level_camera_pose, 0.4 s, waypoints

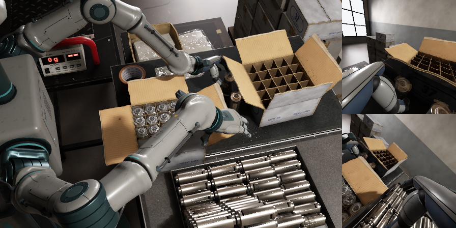R 141 906 578, 0 100 0, 90 0 44, 93, tips 15 -10 122, 21 103 119, 4 105 123, -13 105 119, -28 101 98. L 202 1064 916, 65 70 -28, -41 1 -91, 48, tips 15 -16 122, 23 -78 123, 6 -78 123, -9 -31 78, -19 -33 70. Camera 1147, 0 81 58, 100 0 0
R535726394500600500590500544093t500500500i500500500m500500500r500500500l500500500 L550766479565570472459501409048t500500500i500500500m500500500r500500500l500500500

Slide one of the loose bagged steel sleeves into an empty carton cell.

L550766479565570472459501409029t500489500i500509500m500506501
